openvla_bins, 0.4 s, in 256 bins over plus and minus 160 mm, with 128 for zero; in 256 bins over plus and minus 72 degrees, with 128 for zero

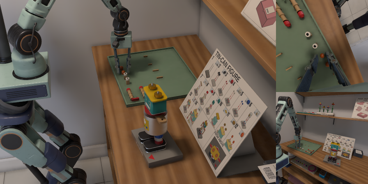R -70 -112 1977, 4 84 54, -100 2 3, 33. Base. Camera 1012, -4 -84 -54

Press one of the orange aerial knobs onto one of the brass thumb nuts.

128 132 130 128 128 128 61 128 128 128
